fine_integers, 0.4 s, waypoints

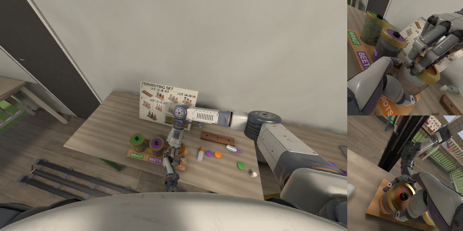R 388 -24 135, 1 -2 -100, -94 34 -1, 81, tips 15 -1 124, 24 96 126, 6 95 125, -10 43 56, -22 42 51. L 379 -19 63, 75 -57 -34, -60 -80 0, 83, tips 15 0 124, 24 -99 125, 6 -97 126, -10 -40 66, -22 -40 59. Base. Head 0 52. Camera 125 0 769, 62 0 -79, 0 -100 0
38808,-2371,13534,18002,-25680,260,8125,1465,-74,12448,2366,9561,12551,626,9540,12521,-986,4308,5617,-2187,4188,5095,37894,-1949,6317,21934,-7348,15355,8299,1512,-14,12448,2367,-9901,12542,611,-9726,12560,-1006,-3995,6605,-2169,-3951,5934,0,0,0,-16,9070

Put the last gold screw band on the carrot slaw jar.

38842,-2387,13331,4739,-31170,249,6607,1574,1957,12546,2270,8313,12651,643,8221,12510,-1002,4291,5606,-2152,4189,5086,37945,-1957,6325,21939,-7339,15359,6299,1715,-4217,12034,2257,-7497,12675,612,-7385,12336,-1004,-3994,6175,-2055,-3950,5600,3,10,-2,-13,9070
